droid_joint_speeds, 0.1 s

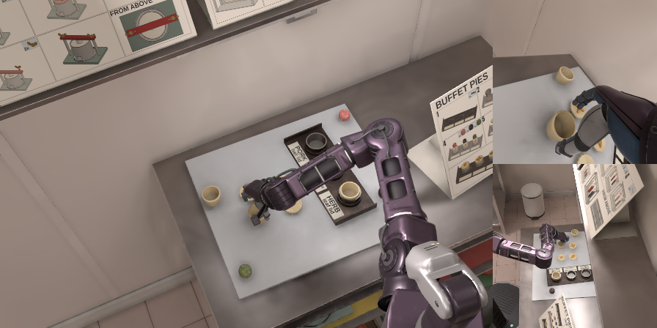R joints 30 87 -48 118 40 -71 89, 411 -423 72, 0 0 -100, 70 -71 0, 67, tips 12 0 104, 20 79 106, 6 79 105, -8 34 55, -18 33 50. Torso joints 684. Base. Camera 239 305 1374, 14 -55 -83, -99 -12 -9

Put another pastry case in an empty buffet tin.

[-0.09, -0.11, -0.07, -0.10, -0.17, 0.08, 0.08, 0.17, 0.000, 0.000, 0.000, 0.000, 0.000, 0.000, 0.000, 0.000, 0.000, 0.000, 0.000, 0.000, 0.000, 0.000, 0.000, 0.000, 0.000, 0.000, 0.00]
